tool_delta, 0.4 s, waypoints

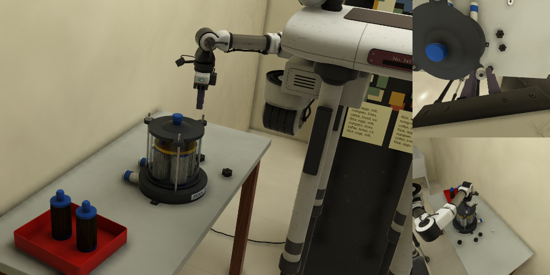R 35 594 1491, -1 100 2, 10 -2 99, 23. Base. Camera 880, 4 43 90, 100 -9 0

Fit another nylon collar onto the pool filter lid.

R484490514501499498477
